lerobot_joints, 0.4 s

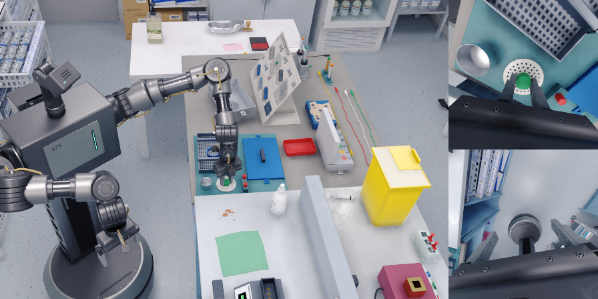R joints 124 8 -113 83 -77 35 162, 555 -100 253, 0 0 -100, 0 -100 0, 110. L joints -53 124 22 111 -50 7 119, 432 480 30, 0 0 -100, 28 96 0, 29. Torso joints 722. Base. Camera 1319 -423 1532, -49 49 -72, 68 74 4
{"right_j1.pos": 123.8, "right_j2.pos": 8.1, "right_j3.pos": -112.6, "right_j4.pos": 83.0, "right_j5.pos": -77.4, "right_j6.pos": 35.2, "right_j7.pos": 162.2, "right_grip.pos": 100, "left_j1.pos": -52.7, "left_j2.pos": 124.4, "left_j3.pos": 21.7, "left_j4.pos": 111.0, "left_j5.pos": -49.7, "left_j6.pos": 7.1, "left_j7.pos": 119.4, "left_grip.pos": 26, "t1.pos": 722.0, "forward.pos": 0.0, "left.pos": 0.0, "turn_left.pos": 0.0}

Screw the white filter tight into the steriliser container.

{"right_j1.pos": 123.8, "right_j2.pos": 8.1, "right_j3.pos": -112.6, "right_j4.pos": 83.1, "right_j5.pos": -77.4, "right_j6.pos": 35.2, "right_j7.pos": 162.2, "right_grip.pos": 100, "left_j1.pos": -51.2, "left_j2.pos": 123.9, "left_j3.pos": 21.8, "left_j4.pos": 111.4, "left_j5.pos": -50.9, "left_j6.pos": 7.8, "left_j7.pos": 119.2, "left_grip.pos": 0, "t1.pos": 722.0, "forward.pos": 0.0, "left.pos": 0.0, "turn_left.pos": 0.0}
